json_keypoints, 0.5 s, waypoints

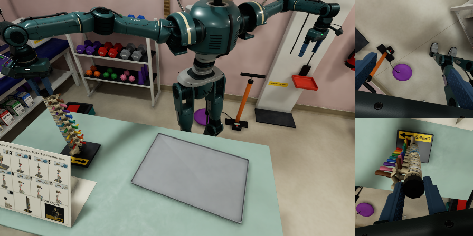R 81 -800 395, 0 0 -100, -33 -94 0, 30. L 293 469 366, 1 0 -100, 0 -100 0, 110. Base. Camera 820 -665 840, -61 36 -70, 49 87 2
{"right": {"points": [81.5, -800.5, 515.3, 89.5, -776.9, 395.3, 73.1, -824.0, 395.3]}, "left": {"points": [292.2, 469.6, 485.9, 293.6, 404.4, 366.0, 293.0, 534.4, 365.8]}, "base": [0.0, 0.0, 0.000]}

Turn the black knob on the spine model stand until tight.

{"right": {"points": [82.9, -800.8, 515.3, 93.9, -770.4, 395.3, 71.4, -831.1, 395.4]}, "left": {"points": [292.6, 469.4, 485.9, 293.9, 404.2, 366.0, 293.3, 534.2, 365.8]}, "base": [-0.2, 0.0, 0.000]}
